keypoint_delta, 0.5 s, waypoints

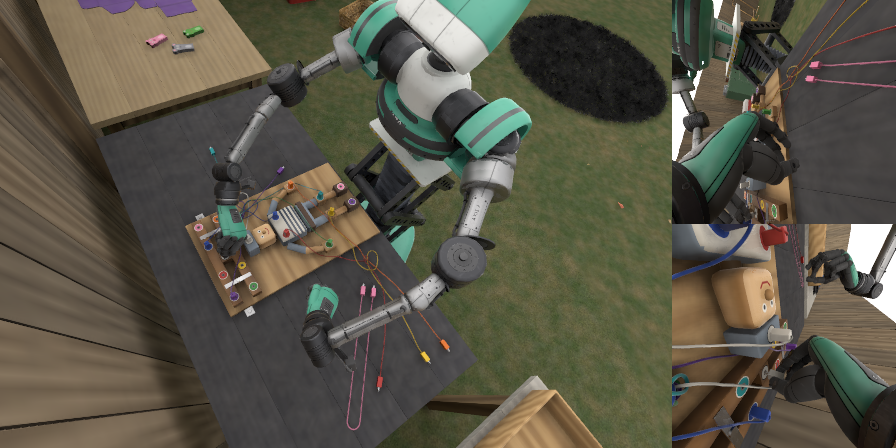R -217 874 354, -49 70 -51, 72 -1 -70, 0, tips 24 37 125, 20 61 127, 5 45 116, -9 33 67, -20 34 60. L 42 862 211, -37 90 25, -56 0 -83, 9, tips 21 -30 124, 21 -63 125, 5 -44 116, -9 -33 67, -20 -34 60. Base. Camera 928, 11 88 46, 99 -12 0

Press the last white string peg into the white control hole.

R503507502504500497497500503t500506498i500493498m501500500r500500500l501500500 L500500500497500496502500503t500500500i500500500m500500500r500500501l501500500
